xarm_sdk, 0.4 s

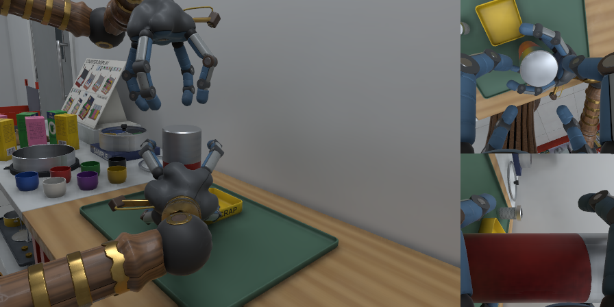R 631 -22 124, 20 98 0, 69 -14 71, 158, tips 0 -89 179, 89 0 179, 0 89 179, -89 0 179. L 606 -45 288, 11 -16 -98, 77 -61 19, 104, tips 0 62 179, 62 0 179, 0 -62 179, -62 0 179. Camera 490 -713 370, 33 91 -27, 94 -33 4
right.set_servo_cartesian([630.7, -21.9, 124.1, 89.9, -45.0, 168.7])
right.set_gripper_position(687)
right.move_thumb(0.0, -88.9, 178.9)
right.move_index(88.6, 0.0, 179.1)
right.move_middle(0.0, 88.5, 179.1)
right.move_ring(-88.6, 0.0, 179.1)
left.set_servo_cartesian([606.3, -44.9, 288.4, 169.3, 3.1, 51.3])
left.set_gripper_position(452)
left.move_thumb(0.0, 61.7, 178.8)
left.move_index(61.6, 0.0, 178.8)
left.move_middle(0.0, -61.9, 178.7)
left.move_ring(-61.8, 0.0, 178.7)

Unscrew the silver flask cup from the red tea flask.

right.set_servo_cartesian([635.1, 0.1, 121.3, 90.0, -45.1, 168.2])
right.set_gripper_position(689)
right.move_thumb(0.0, -89.0, 179.2)
right.move_index(88.9, 0.0, 179.1)
right.move_middle(0.0, 88.9, 179.1)
right.move_ring(-88.9, 0.0, 179.1)
left.set_servo_cartesian([618.8, -54.5, 276.1, 177.9, 0.1, 36.8])
left.set_gripper_position(451)
left.move_thumb(0.0, 62.1, 178.8)
left.move_index(62.1, 0.0, 178.8)
left.move_middle(0.0, -62.3, 178.8)
left.move_ring(-62.3, 0.0, 178.8)
